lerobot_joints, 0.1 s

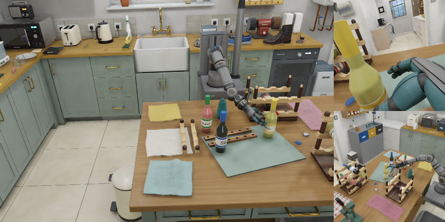R joints 20 50 29 81 86 22 -52, 680 145 119, 18 85 -50, 98 -21 0, 76, tips 13 -5 104, 20 84 105, 5 84 106. Torso joints 579. Base. Camera 1898 -340 908, -86 -2 -51, 0 100 -4
{"j1.pos": 19.6, "j2.pos": 49.7, "j3.pos": 29.0, "j4.pos": 80.5, "j5.pos": 86.1, "j6.pos": 21.6, "j7.pos": -52.0, "grip.pos": 94, "thumb_x.pos": 12.7, "thumb_y.pos": -5.1, "thumb_z.pos": 104.4, "index_x.pos": 19.7, "index_y.pos": 83.7, "index_z.pos": 105.4, "middle_x.pos": 5.4, "middle_y.pos": 83.6, "middle_z.pos": 105.6, "t1.pos": 579.4, "forward.pos": 0.0, "left.pos": 0.0, "turn_left.pos": 0.0}

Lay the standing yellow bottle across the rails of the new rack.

{"j1.pos": 17.3, "j2.pos": 53.5, "j3.pos": 30.9, "j4.pos": 78.0, "j5.pos": 89.9, "j6.pos": 18.2, "j7.pos": -57.0, "grip.pos": 95, "thumb_x.pos": 13.0, "thumb_y.pos": -5.3, "thumb_z.pos": 104.2, "index_x.pos": 19.6, "index_y.pos": 83.8, "index_z.pos": 105.4, "middle_x.pos": 5.7, "middle_y.pos": 84.1, "middle_z.pos": 104.9, "t1.pos": 579.4, "forward.pos": 0.0, "left.pos": -0.1, "turn_left.pos": 0.0}
